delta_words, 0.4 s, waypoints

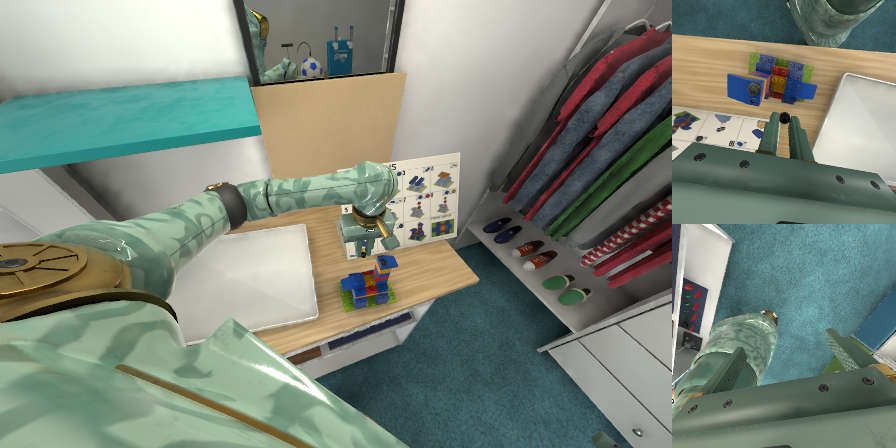R 387 650 -75, 0 100 0, 86 0 -51, 110. L 69 461 336, 1 100 0, -98 1 -18, 15. Base. Head 31 47. Camera 645, 0 73 68, 100 0 0

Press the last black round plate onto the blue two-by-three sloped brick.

R right 0 tipaway 0 L right 47 up 10 near 2 ccw 1 close 15 B500500500 E499500
